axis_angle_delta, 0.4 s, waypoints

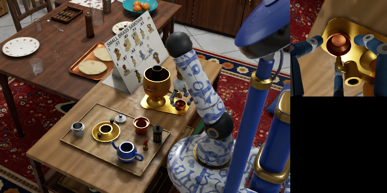R 324 -277 52, 0 0 -100, 100 8 0, 65, tips 0 -41 146, 36 20 146, -35 20 146. Base. Camera -138 959 1209, 36 -67 -65, -88 -48 0

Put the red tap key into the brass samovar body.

position: 0.3 3.1 13.6; rotation: -0.12 0.15 -0.98 1.4; gripper: 6.9; thumb: 0.0 -0.2 0.1; index: 0.1 0.1 0.0; middle: -0.2 0.2 0.1
base: 0.0 0.0 0.0
